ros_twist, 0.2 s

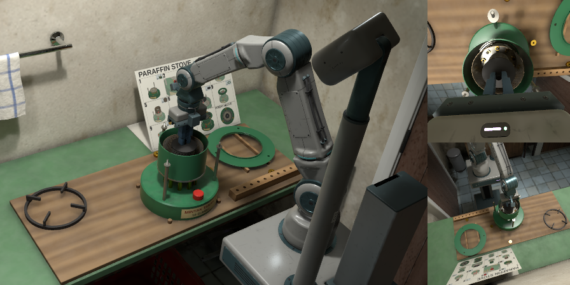R 507 129 241, 0 0 -100, 3 -100 0, 13. Base. Camera -630 977 1253, 62 -53 -58, -58 -81 12

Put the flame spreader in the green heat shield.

twist: {linear: {x: -0.003, y: -0.001, z: 0.000}, angular: {x: 0.00, y: 0.00, z: 0.00}}
gripper: {position: 0.024}
cmd_vel: {linear: {x: 0.000, y: 0.000}, angular: {z: 0.00}}
